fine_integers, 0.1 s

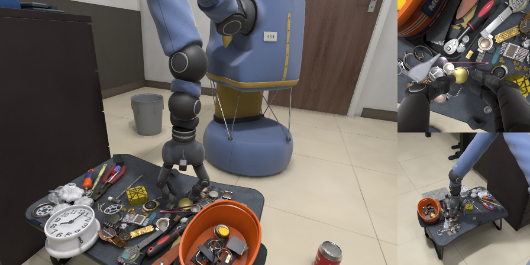R 598 -616 296, 0 -2 -100, -37 -93 2, 32, tips 0 -29 177, 15 26 178, -15 26 178. Camera 1090 -769 717, -85 34 -40, 36 93 3
59793,-61575,29609,30676,-5926,93,3238,0,-2888,17676,1517,2609,17833,-1517,2591,17785

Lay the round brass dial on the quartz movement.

59897,-61106,29627,30836,-5572,159,3204,0,-2793,17663,1517,2644,17828,-1517,2607,17780
